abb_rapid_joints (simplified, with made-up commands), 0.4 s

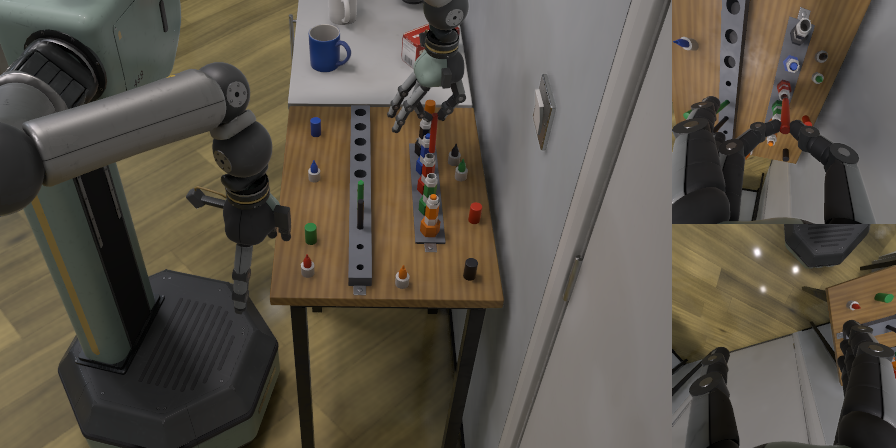R joints 139 57 -128 128 -79 23 64, 418 -301 261, 0 0 -100, 0 100 0, 126, tips 0 -75 145, 23 74 147, 0 74 147, -23 74 147. L joints 116 23 -123 83 -71 26 -9, 609 185 211, 0 1 -100, 91 41 0, 7, tips 0 15 144, 23 -78 145, 0 -10 145, -23 -79 145. Torso joints 692. Base. Camera 734 -1008 1156, -18 66 -73, 97 25 -1
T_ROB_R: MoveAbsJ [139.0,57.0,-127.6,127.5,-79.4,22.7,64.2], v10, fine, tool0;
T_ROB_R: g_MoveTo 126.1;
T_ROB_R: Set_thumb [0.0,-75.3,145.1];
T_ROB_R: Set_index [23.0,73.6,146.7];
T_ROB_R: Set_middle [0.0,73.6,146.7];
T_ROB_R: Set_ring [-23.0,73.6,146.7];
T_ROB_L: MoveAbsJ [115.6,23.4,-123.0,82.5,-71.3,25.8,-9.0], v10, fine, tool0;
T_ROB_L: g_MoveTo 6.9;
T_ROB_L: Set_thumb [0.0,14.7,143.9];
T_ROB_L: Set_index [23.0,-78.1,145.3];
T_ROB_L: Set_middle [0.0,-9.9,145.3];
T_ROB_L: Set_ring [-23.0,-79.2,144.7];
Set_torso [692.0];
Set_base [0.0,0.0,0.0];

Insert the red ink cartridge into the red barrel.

T_ROB_L: MoveAbsJ [114.8,23.7,-123.2,81.6,-71.1,26.8,-10.1], v20, fine, tool0;
T_ROB_L: g_MoveTo 0.0;
T_ROB_L: Set_thumb [0.0,4.5,140.0];
T_ROB_L: Set_index [23.0,-78.7,144.5];
T_ROB_L: Set_middle [0.0,5.9,138.3];
T_ROB_L: Set_ring [-23.0,-78.6,145.1];
